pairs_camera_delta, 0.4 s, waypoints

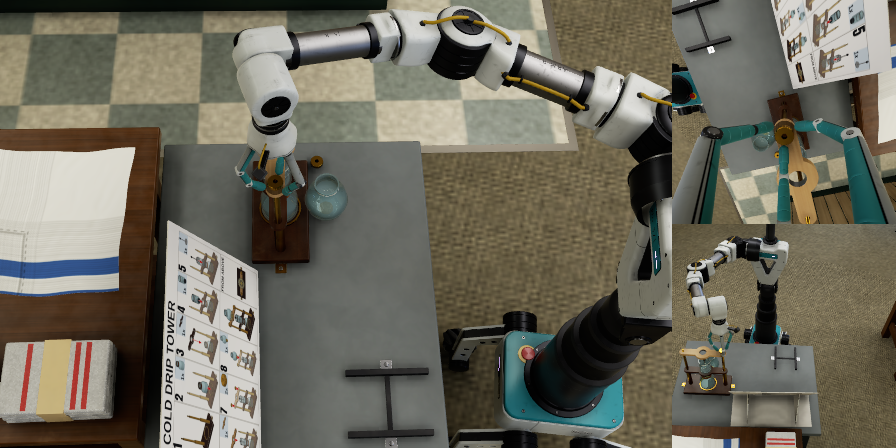R -111 -77 1480, -3 44 90, -74 -61 27, 37, tips 0 -25 200, 22 12 200, -21 12 199. Camera 1614, 3 -44 -90

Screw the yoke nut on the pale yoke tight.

position x=+0 y=+1 z=+0 rotation rx=+1.3 ry=-21.3 rz=-43.7 grip=-18 thumb thumb_x=+0 thumb_y=+10 thumb_z=+0 index index_x=-9 index_y=-5 index_z=+0 middle middle_x=+9 middle_y=-5 middle_z=+0
